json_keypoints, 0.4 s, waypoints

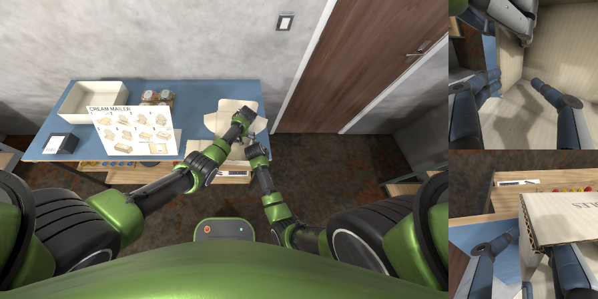R 514 -159 826, 35 21 -92, -10 98 18, 4, tips 0 -12 145, 12 10 146, -12 8 144. L 581 -123 875, 0 -39 -92, 2 92 -39, 47, tips 0 21 144, 12 -43 145, -12 -43 146. Base. Head 0 62. Camera 94 0 1696, 47 0 -88, 0 -100 0
{"right": {"points": [472.7, -183.8, 935.8, 515.4, -170.6, 823.8, 513.0, -147.4, 828.2], "thumb": [0.0, -12.1, 144.5], "index": [11.5, 9.7, 145.8], "middle": [-11.5, 7.8, 144.5]}, "left": {"points": [580.5, -76.6, 985.5, 581.6, -92.4, 861.9, 580.3, -154.5, 888.2], "thumb": [0.0, 21.2, 144.5], "index": [11.5, -43.3, 145.3], "middle": [-11.5, -43.4, 145.6]}, "base": [0.0, 0.0, 0.000], "head": [0.001, 1.081]}

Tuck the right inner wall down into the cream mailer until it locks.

{"right": {"points": [475.0, -184.2, 934.9, 517.5, -169.1, 823.3, 515.5, -149.6, 827.0], "thumb": [0.0, 8.8, 134.1], "index": [11.5, -3.3, 140.2], "middle": [-11.5, -8.2, 136.2]}, "left": {"points": [580.8, -70.7, 1016.4, 580.8, -86.0, 894.1, 580.3, -138.2, 913.3], "thumb": [0.0, 19.7, 143.9], "index": [11.5, -31.6, 146.1], "middle": [-11.5, -30.9, 146.3]}, "base": [0.1, 0.0, 0.000]}
